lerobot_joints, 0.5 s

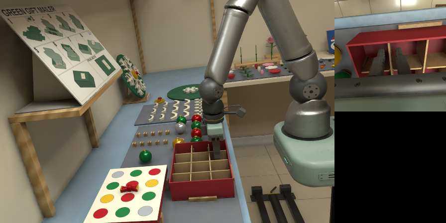R joints 7 16 27 137 -16 29 34, 361 103 55, 0 0 -100, 1 100 0, 20. Torso joints 470. Base. Camera 384 972 551, 13 -93 -35, -99 -8 -14
{"j1.pos": 7.2, "j2.pos": 16.4, "j3.pos": 27.3, "j4.pos": 137.0, "j5.pos": -15.8, "j6.pos": 29.1, "j7.pos": 33.7, "grip.pos": 18, "t1.pos": 469.7, "forward.pos": 0.0, "left.pos": 0.0, "turn_left.pos": 0.0}

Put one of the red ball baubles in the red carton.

{"j1.pos": 8.8, "j2.pos": 13.8, "j3.pos": 28.8, "j4.pos": 136.6, "j5.pos": -13.0, "j6.pos": 31.8, "j7.pos": 31.1, "grip.pos": 18, "t1.pos": 469.9, "forward.pos": 0.0, "left.pos": 0.0, "turn_left.pos": 0.0}
